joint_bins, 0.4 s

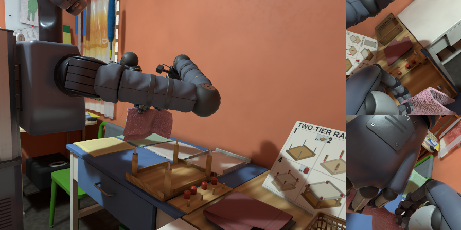R joints 79 41 -63 106 104 -77 -27, 467 -76 265, 0 1 -100, 0 100 1, 0, tips 16 45 123, 22 57 127, 4 57 124, -12 50 122, -28 52 109. L joints 71 14 -58 117 81 -85 5, 359 -81 263, 0 0 -100, 0 100 0, 0, tips 18 -40 123, 21 -55 126, 8 -53 127, -13 -49 122, -28 -49 109. Torso joints 674. Base. Camera -247 -877 432, 70 69 -18, 71 -70 7

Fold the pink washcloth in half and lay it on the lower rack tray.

127 152 131 127 143 122 106 1 128 128 128 128 128 128 128 128 128 128 128 128 128 128 128 135 101 118 105 117 132 134 0 128 128 128 128 128 128 128 128 128 128 128 128 128 128 128 127 128 128 128
